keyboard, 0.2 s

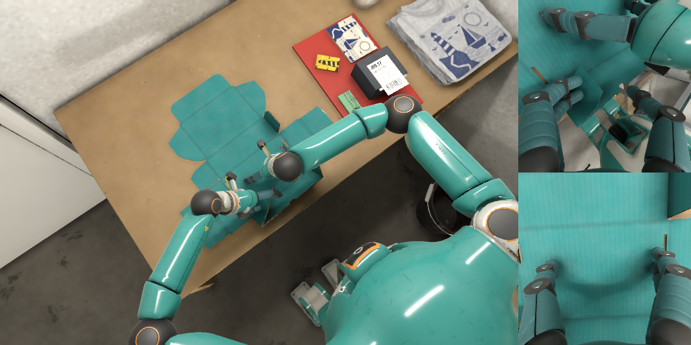R 24 1094 306, -20 94 28, 78 -3 63, 126, tips 0 -76 145, 12 74 147, -12 75 146. L 23 1031 188, 61 77 19, 74 -64 23, 63, tips 0 41 145, 12 -40 146, -12 -39 146. Base. Camera 1112, 0 97 25, 100 0 0

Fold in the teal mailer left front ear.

R> x8 thumb 0 0 1 middle 0 -1 0 L> a26 r12 s6 q8 middle 0 0 1
